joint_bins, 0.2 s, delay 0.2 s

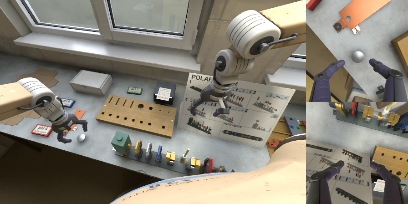R joints 116 54 -119 136 -75 5 103, 276 -327 212, -1 -1 -100, 42 91 -1, 64, tips 0 -40 146, 0 40 147. L joints 86 8 -127 58 -56 15 -102, 468 207 57, 0 1 -100, 38 -92 -1, 61, tips 0 39 146, 0 -39 146. Torso joints 587. Base. Head -22 52. Camera 88 -29 650, 57 -23 -79, -37 -93 0

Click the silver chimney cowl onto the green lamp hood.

128 128 128 128 128 128 128 130 128 128 128 128 128 128 122 126 125 120 133 128 125 124 128 128 128 128 128 128 128 128 128 128 128 128
